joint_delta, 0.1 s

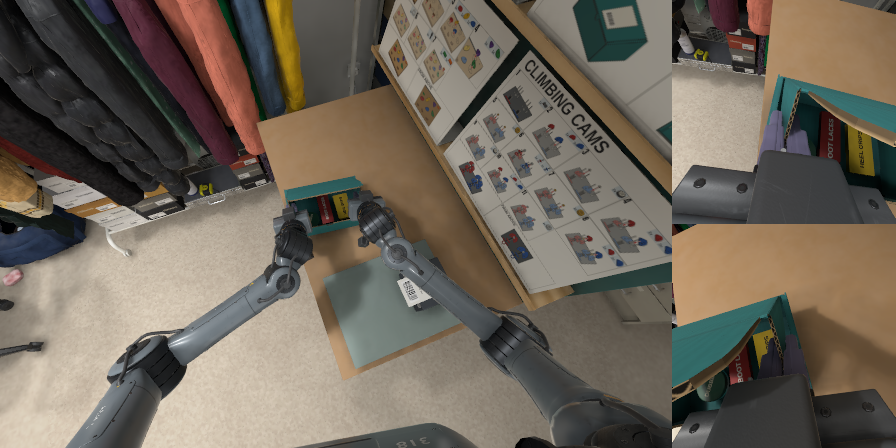R joints 12 21 -41 95 14 -54 36, 576 -133 118, 73 3 -68, -2 -100 -6, 6. L joints 26 20 -70 89 37 -60 45, 564 73 116, 77 6 -63, 12 -99 5, 7. Torso joints 767. Base. Head -9 69. Camera 215 -8 855, 36 -5 -93, -15 -99 0

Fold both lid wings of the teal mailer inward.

R488527422468623637471494 L512496398445630597485493 B500500500 E500500
